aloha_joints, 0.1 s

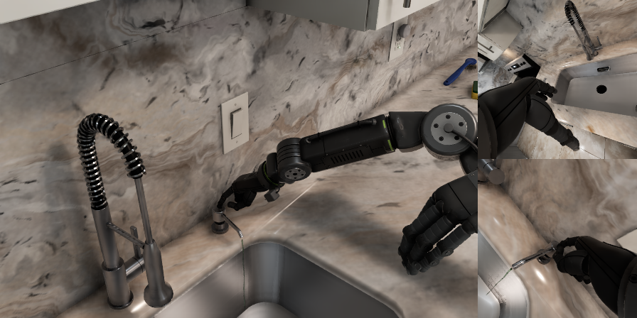R joints -46 134 9 66 113 -29 37, 618 -553 60, 9 -5 -100, 86 -51 10, 0, tips 28 66 80, 24 95 101, 4 34 54, -8 31 49, -18 32 45. L joints 167 2 -120 74 -43 81 -123, 407 -49 397, 0 0 -100, -100 0 0, 81, tips 13 10 103, 18 -89 104, 3 -90 105, -11 -90 102, -24 -88 86. Torso joints 646. Camera 634 331 760, -1 -85 -53, -100 3 -3
[2.920, 0.038, -2.086, 1.287, -0.755, 1.411, -2.154, 1.00, 0.013, 0.010, 0.103, 0.018, -0.089, 0.104, 0.003, -0.090, 0.105, -0.011, -0.090, 0.102, -0.024, -0.088, 0.086, -0.806, 2.337, 0.154, 1.152, 1.970, -0.499, 0.648, 0.00, 0.028, 0.066, 0.080, 0.024, 0.095, 0.101, 0.004, 0.034, 0.054, -0.008, 0.031, 0.049, -0.018, 0.032, 0.045, 0.646]

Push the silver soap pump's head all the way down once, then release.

[2.913, 0.031, -2.087, 1.276, -0.755, 1.413, -2.158, 1.00, 0.013, 0.010, 0.103, 0.018, -0.089, 0.104, 0.003, -0.090, 0.105, -0.011, -0.090, 0.102, -0.024, -0.088, 0.086, -0.843, 2.336, 0.157, 1.147, 1.967, -0.478, 0.659, 0.00, 0.028, 0.066, 0.080, 0.024, 0.092, 0.102, 0.004, 0.034, 0.054, -0.008, 0.031, 0.049, -0.018, 0.031, 0.046, 0.646]
